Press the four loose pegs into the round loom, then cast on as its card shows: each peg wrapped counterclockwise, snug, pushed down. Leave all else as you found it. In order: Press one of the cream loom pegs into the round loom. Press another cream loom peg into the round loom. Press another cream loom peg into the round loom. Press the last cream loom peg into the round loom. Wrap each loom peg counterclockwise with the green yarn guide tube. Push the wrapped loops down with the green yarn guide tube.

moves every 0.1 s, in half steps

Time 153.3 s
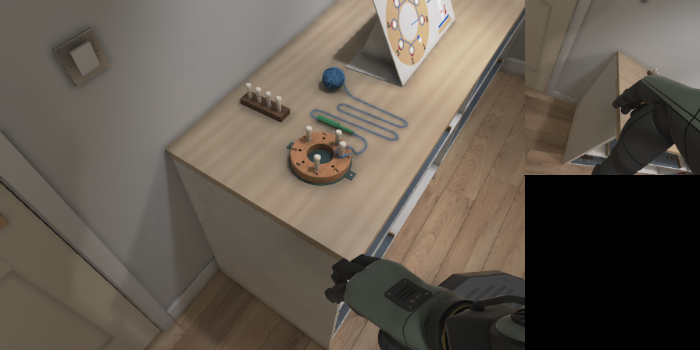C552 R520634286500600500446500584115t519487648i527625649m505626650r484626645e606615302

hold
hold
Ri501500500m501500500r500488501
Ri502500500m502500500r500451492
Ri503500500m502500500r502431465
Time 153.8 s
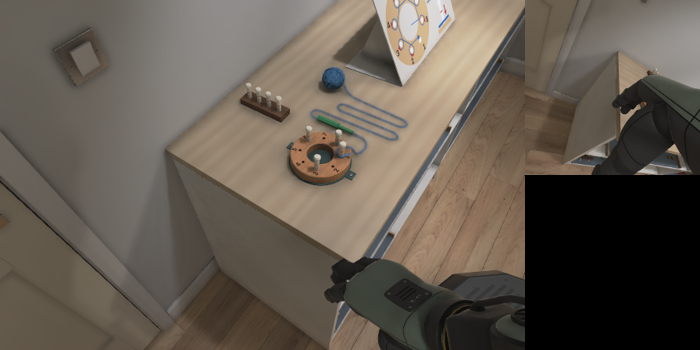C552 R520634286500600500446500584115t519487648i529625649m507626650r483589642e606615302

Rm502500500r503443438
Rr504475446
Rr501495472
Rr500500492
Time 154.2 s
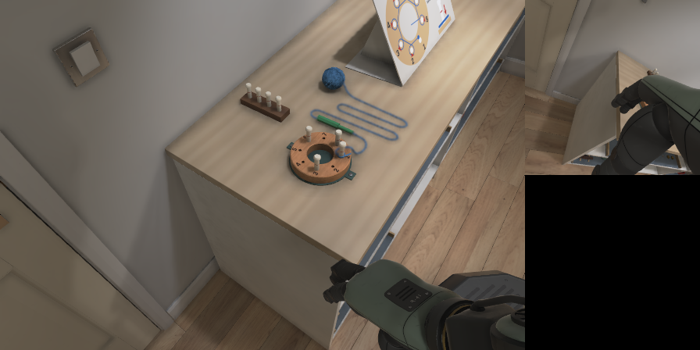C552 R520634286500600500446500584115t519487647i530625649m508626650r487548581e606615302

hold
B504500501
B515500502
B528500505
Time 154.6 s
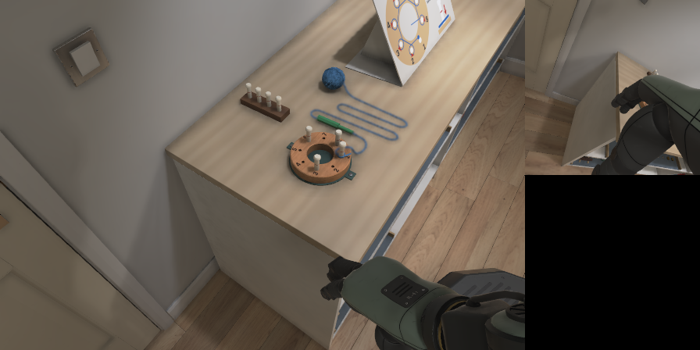C552 R518633288500600501446499584115t519487647i530625649m508626650r487549580e605615304

B540500507
B547500508
B550500509
B547500509
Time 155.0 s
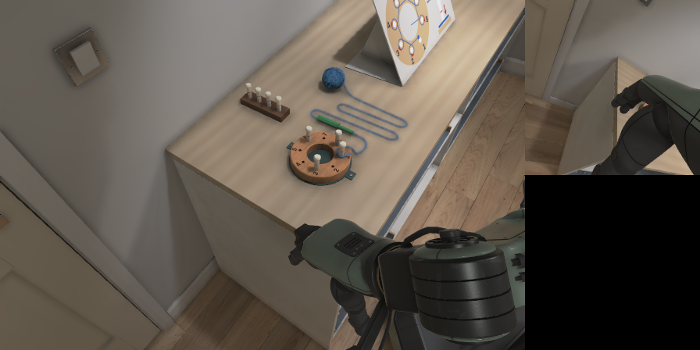C552 R507634303500600500444500583115t519487647i530625649m508626650r487549580e594615319

B541500507
B530500505
B517500503
hold
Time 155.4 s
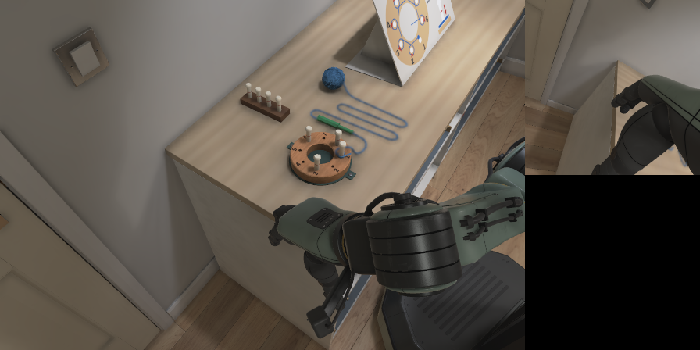C552 R501634311500600500443500582115t519487647i530625649m508626650r487549580e587615330

hold
hold
hold
hold
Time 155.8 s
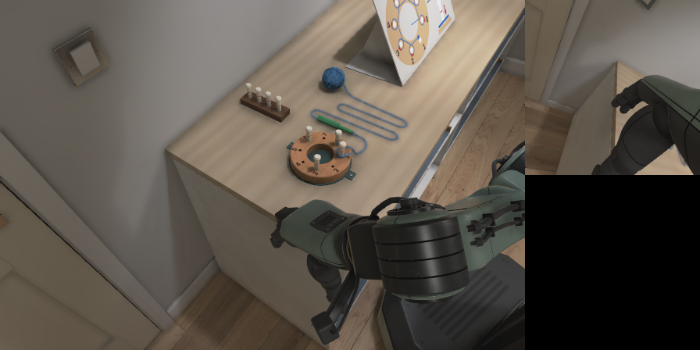C552 R502634310500600500443500582115t519487647i530625649m508626650r487549580e587615330

hold
hold
hold
R500504500
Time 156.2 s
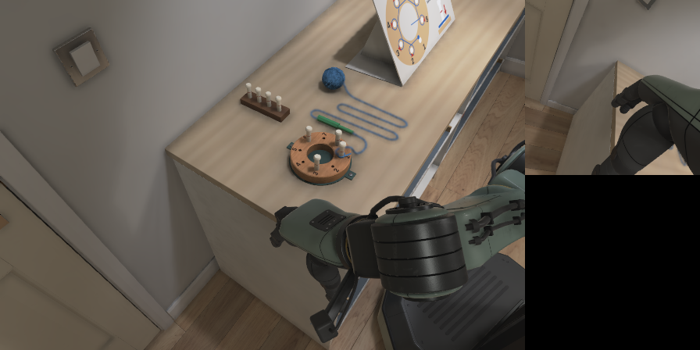C552 R502634310500600500443500582115t519487647i530625649m508626650r487549580e587615330

R498518501e500518500
R501534502e500536500
R501544502e501544502
R500546500e503542501
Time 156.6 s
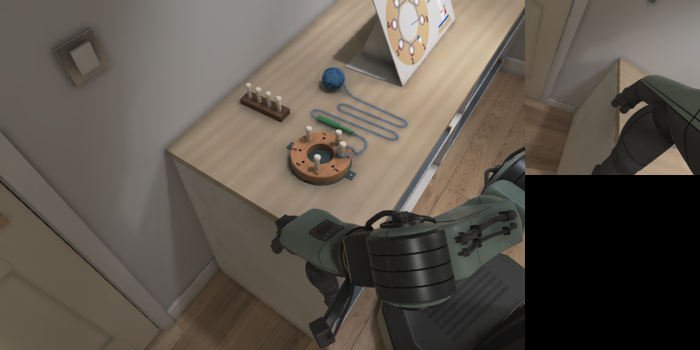C552 R501642310500600500443500582115t519487647i530625649m508626650r487549580e587621330

R500544500e500540500
R500530500e496538498
R500512500
hold
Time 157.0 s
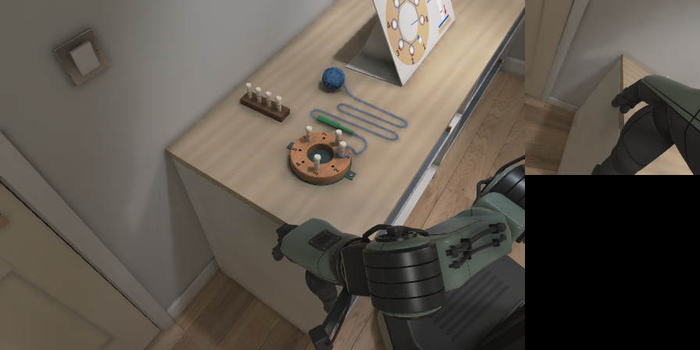C552 R501647310500600500443500582115t519487647i530625649m508626650r487549580e587629330

hold
hold
R500502500
R499502503t500502501i500496501m500498500
R497502521500502500500t500505501i500492501m500495500
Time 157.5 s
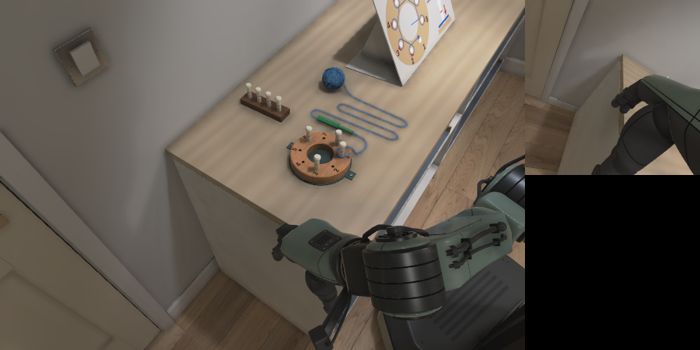C552 R501647310500600500443500582115t519487648i530624649m508625650r487549580e587628330

R493500545500504500500t500508501i500490500m500492500
R488502571500506500500t500510501i500490500m500490500
R484502591500506500500t500509501i500491500m500490500
R482502599500506500500t500506500i500490500m500489500
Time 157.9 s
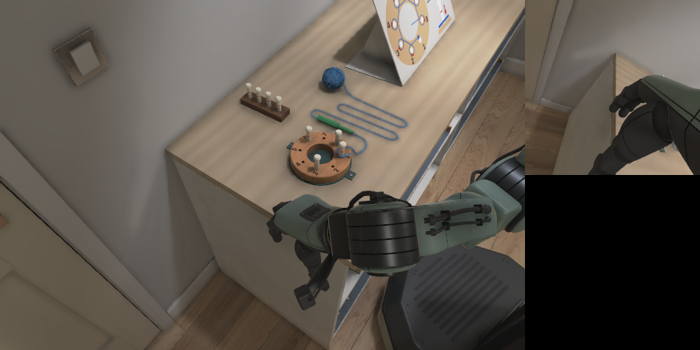C552 R499648324500600500446500584095t520498650i530610650m508614650r487549580e586630336

R483502603500508500500t500504499i500490500m500489500
R482502606501508502500t500503498i500490500m500489500
R482502606501508502500t500507499i500490500m500490500
R481504604500510500500t500509500i500489500m500490500
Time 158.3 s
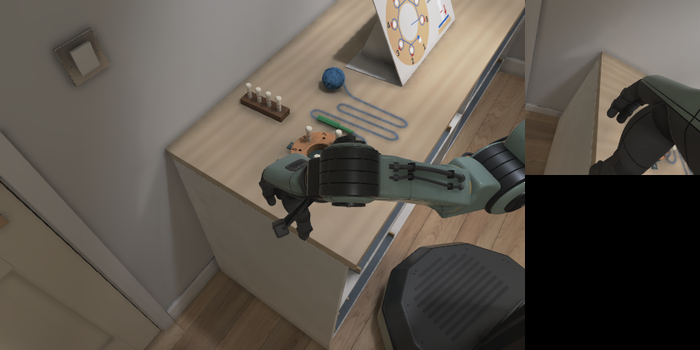C552 R494648347500600499451500587074t520505649i530597650m508600650r487549580e585632346

R482504606502510499500t500510500i500489500m500489500
R480502607503508501500t500511500i500495500m500489500
R481502604501508502500t500511500i500496500m500495500
R481502604501508502500t500511500m500497500
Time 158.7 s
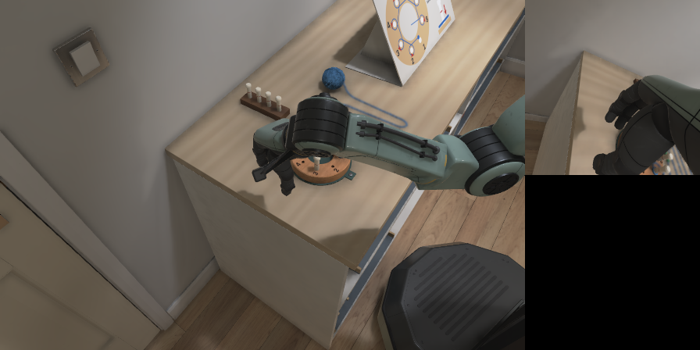C552 R490649371500600499457501590050t520518649i530587650m508587650r487549580e583631355

R482502606501508502500t500502500i500497500m500497500
R482502606503508501500t501512498i500492498m500492498r500500497
R482502606503508501500t500501500i501500500m501500500r500499500
R481502604500508500500t500502500i500501500m500501500r500500501
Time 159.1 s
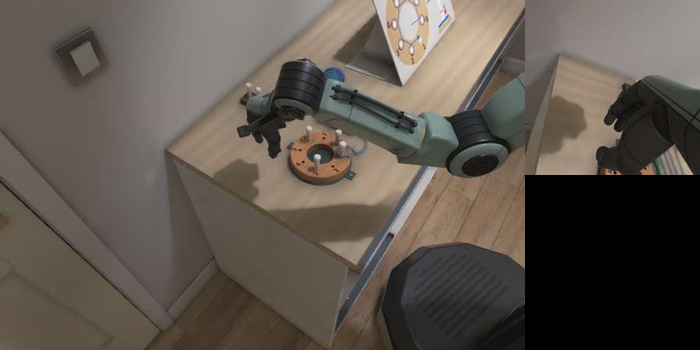C552 R486650394500600500462500593035t520528648i531581649m508582649r487548578e579629364

R479502605501508502500i500504501m500504501
R480502607501508502500
R481502604501508502500
R481502604501510502500
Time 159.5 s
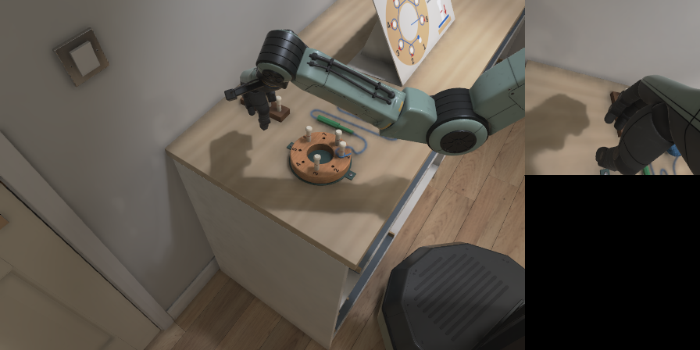C552 R481650417500600499468501595040t520526648i531585650m508586650r487549580e573624374

R481502604503510501500
R481500604503508501500
R479500605501508502500
R479500605501508502500
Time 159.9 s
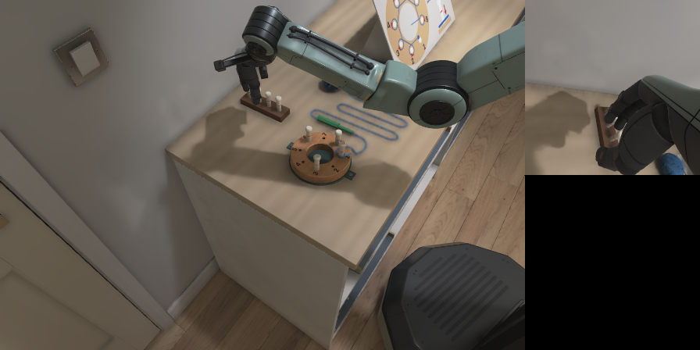C552 R477651441501600499475501597040t520526648i531585650m508586650r487549580e567616385

R480502603501508502500
R482508594501508502500
R483516582501506502500
R488524552
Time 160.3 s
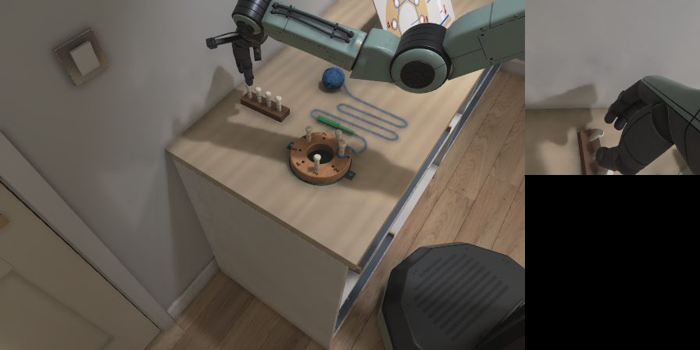C552 R473653462501600499480501598040t520526648i531585650m508586650r487549580e560604397

R494528525504502502500
R497518507
R499506498501500502500
hold
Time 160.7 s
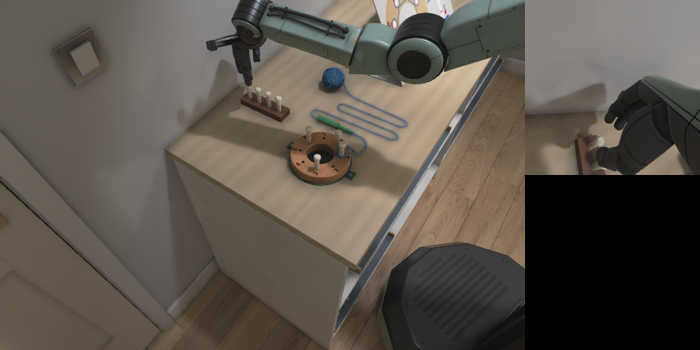C552 R472657465500600500481500598040t520526648i531585650m508586650r487549580e560602398

R500500500
R498502501t499502500i500498500m500498500
R498516501t499505500i500494500m500495500
R499530503m500495500
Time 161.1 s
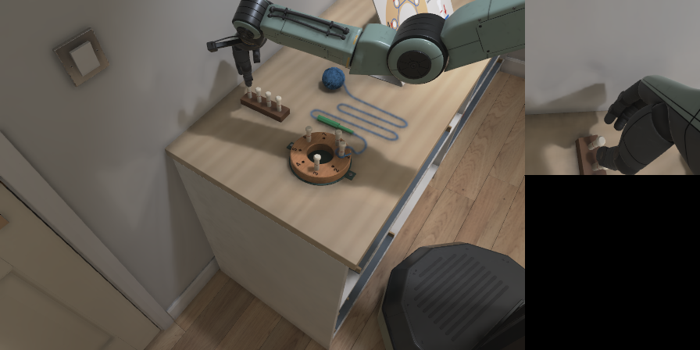C552 R472658465500600500481500598036t519528648i531583650m508584650r487549580e560602399

R501540502t500504500i500494500m500495500
R501542502t500504500i500494500m500495500
R500538500i500494500m500495500
R500528500t500504500i500494500m500495500
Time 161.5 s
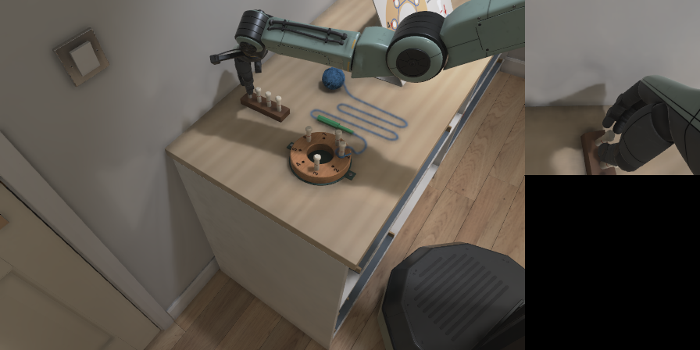C552 R472667466500600500481500598023t519534649i531575650m508577650r487549580e559601399

R500516500t500504500i500494500m500495500
Rt500504500i500494500m500495500
Rt500504500i500494500m500495500
R502500499t500504500i500494500m500495500
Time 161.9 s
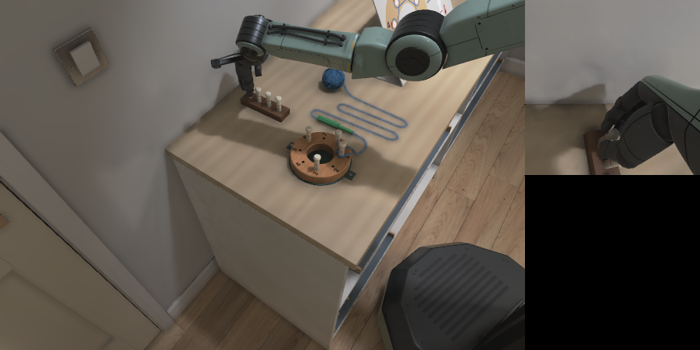C552 R472669466500600500481500598012t520538649i531567650m508571650r487549580e559601399

Rt500504500i500494500m500495500
Rt500504500m500495500
Rt500505500i500498499m500494500
Rt500503499i499497499m500499499r500500499
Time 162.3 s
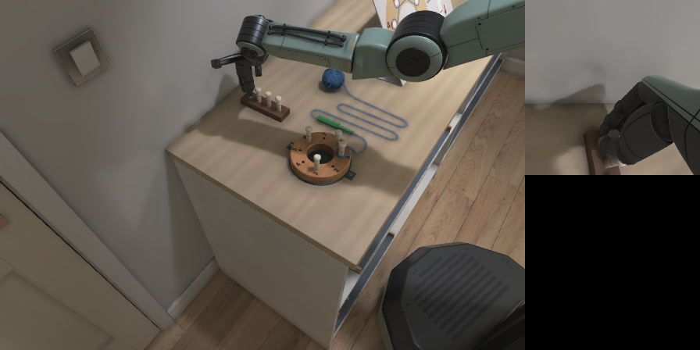C552 R472669466500600500481500598003t520542649i531562651m508566651r487549580e559601399

Rt501507497i499495498m500497497r500500497
Rt501509497m499496497r500500496
Rt501508498r500500496
Ri499496499r500500497
